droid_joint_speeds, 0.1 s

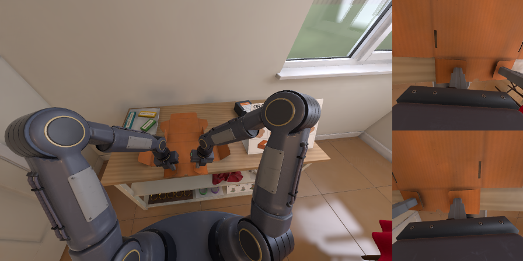R joints -12 36 4 116 -21 31 36, 397 -68 23, 1 20 -98, -5 -98 -21, 0. L joints -15 37 1 114 -15 33 25, 403 65 23, -1 -21 -98, -5 -98 21, 0. Torso joints 412. Base. Head -8 47. Camera 52 -11 676, 68 -9 -73, -14 -99 0

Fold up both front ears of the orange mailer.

[0.00, 0.00, 0.00, 0.00, 0.00, 0.00, 0.00, 0.99, 0.00, 0.00, 0.00, 0.00, 0.00, 0.00, 0.00, 1.00, 0.000, 0.000, 0.000, 0.00, 0.00, 0.00]
